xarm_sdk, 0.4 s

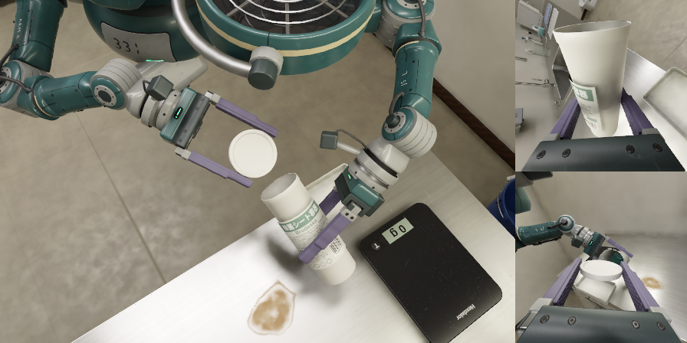R 308 252 227, 18 95 -25, 93 -25 -28, 73. L 392 351 126, 63 -47 -62, -73 -11 -67, 62. Camera 576 310 736, -43 -9 -90, -21 98 0
right.set_servo_cartesian([308.1, 252.2, 227.3, -132.0, -68.2, 28.9])
right.set_gripper_position(779)
left.set_servo_cartesian([391.8, 351.1, 125.9, -132.4, -24.2, -105.9])
left.set_gripper_position(659)

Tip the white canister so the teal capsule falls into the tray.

right.set_servo_cartesian([277.5, 265.4, 157.5, -133.8, -58.8, 34.1])
right.set_gripper_position(677)
left.set_servo_cartesian([378.0, 378.4, 106.4, -129.0, -6.4, -110.0])
left.set_gripper_position(557)
